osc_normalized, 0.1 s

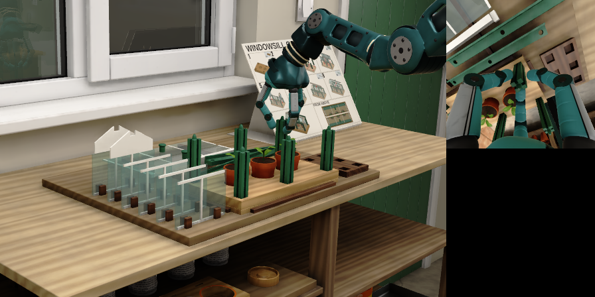R 462 -449 1025, 3 -10 -99, -98 17 -4, 29, tips 0 -24 151, 18 10 151, -20 12 152. Base. Camera 534 1150 1380, 4 -97 -25, -100 -5 3

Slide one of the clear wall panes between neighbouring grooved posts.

[0.003, 0.005, 0.004, 0.000, 0.000, 0.000, 0.54, 0.000, 0.000, 0.000, 0.000, 0.000, 0.000, 0.000, 0.000, 0.000, 0.000, 0.000, 0.000]
